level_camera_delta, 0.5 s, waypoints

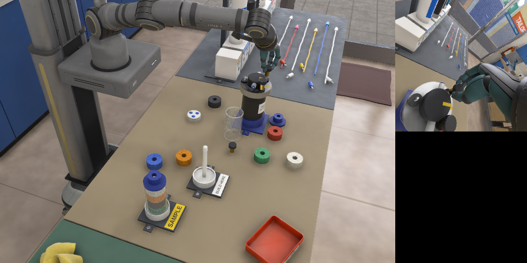R 230 617 1017, 0 100 0, 68 0 74, 17, tips 12 25 104, 17 54 105, 3 55 106. Base. Camera 830, 1 66 75, 100 -1 0

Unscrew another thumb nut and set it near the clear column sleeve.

R498494499500500500486t502515495i500493498m501493497 B500500500
